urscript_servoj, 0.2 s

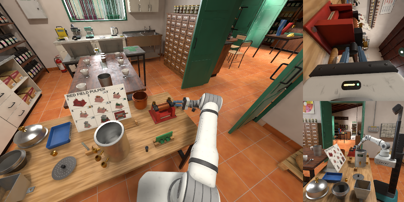R joints 23 71 66 74 103 -47, 687 -36 93, 4 100 -2, 3 2 100, 25. Torso joints 480. Base. Camera 9 151 719, 75 2 -66, 2 -100 0
servoj([0.3964, 1.2413, 1.1525, 1.2902, 1.7974, -0.8279])
rq_move(196)
set_torso([0.480])
set_base([0.000, 0.000, 0.0000])

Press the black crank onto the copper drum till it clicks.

servoj([0.3890, 1.2286, 1.1783, 1.2884, 1.7902, -0.8412])
rq_move(254)
set_base([0.000, 0.000, -0.0005])
